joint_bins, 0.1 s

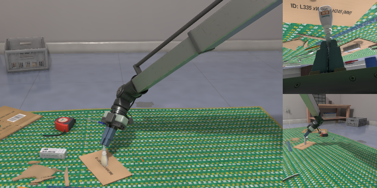R joints -38 51 323 326 45 -69 -126, 641 636 109, -52 44 -73, -65 -76 0, 7. Camera -558 672 806, 92 -14 -38, -14 -99 2

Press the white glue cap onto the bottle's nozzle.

128 128 128 128 128 128 128 12
